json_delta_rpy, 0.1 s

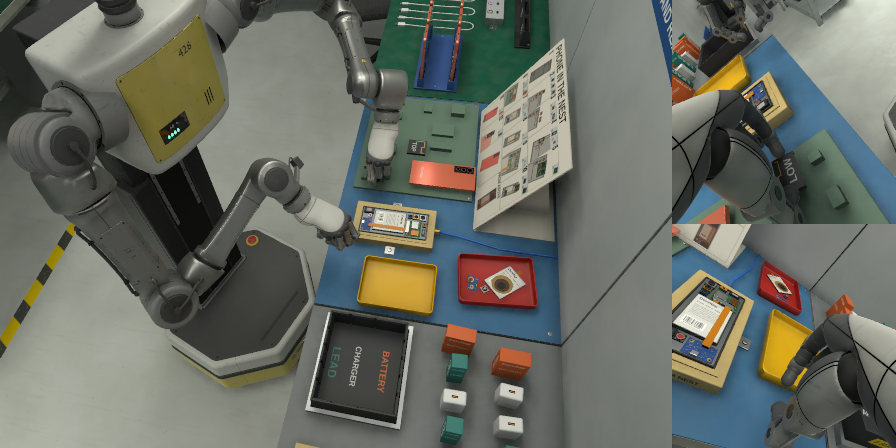R 441 42 875, 11 2 -99, 98 15 11, 9, tips 17 33 122, 18 69 123, 7 47 80, -11 43 71. L 399 293 829, 0 1 -100, -34 94 1, 19, tips 16 -26 122, 18 -75 124, 7 -47 72, -11 -45 64. Base. Camera 821 -462 1860, -34 45 -82, 84 53 -6

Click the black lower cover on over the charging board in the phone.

{"left": {"grip": 0.04, "thumb": {"thumb_x": 0.0, "thumb_y": -1.0, "thumb_z": -0.5}, "middle": {"middle_x": 0.0, "middle_y": -0.6, "middle_z": -1.4}, "ring": {"ring_x": 0.0, "ring_y": -0.6, "ring_z": -1.4}}}
